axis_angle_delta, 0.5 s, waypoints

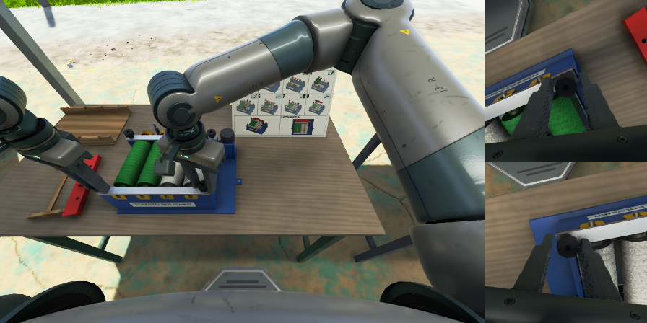R 373 107 146, 0 0 -100, 35 94 0, 37. L 371 394 147, 0 0 -100, 28 96 0, 37. Base. Head 0 52. Camera 129 3 567, 61 0 -79, 0 -100 0

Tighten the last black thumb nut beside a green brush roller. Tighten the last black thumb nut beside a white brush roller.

right position: 0.1 0.1 0.0; rotation: 0.00 0.00 1.00 74.6
left position: 0.1 0.0 0.0; rotation: 0.00 0.00 1.00 73.7
base: 0.0 0.0 0.0
head: 0.1 0.0
